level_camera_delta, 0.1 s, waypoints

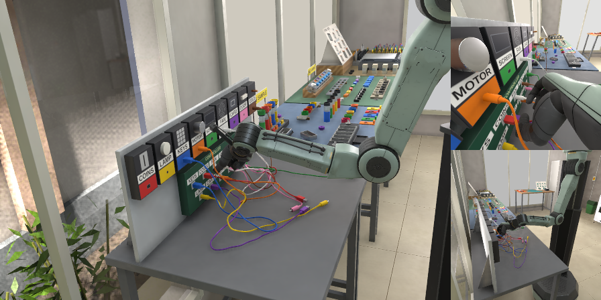R -60 559 1271, -57 77 29, 45 0 89, 14, tips 22 33 129, 23 80 130, 8 52 90, -14 48 80. Base. Camera 1550, -3 36 93, 100 8 0

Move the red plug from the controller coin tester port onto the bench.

R486502494500501500501t500500500i500500500m500500500r500499499 B500500500
